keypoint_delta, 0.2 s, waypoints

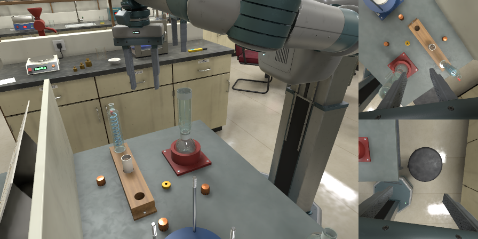R -8 245 1115, 0 100 0, -28 0 96, 128. L -109 252 656, 1 100 1, -100 1 8, 58. Base. Camera 1381, -2 50 87, 100 3 0

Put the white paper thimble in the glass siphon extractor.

R501500500499500501499500501 L462552481498499499498501499
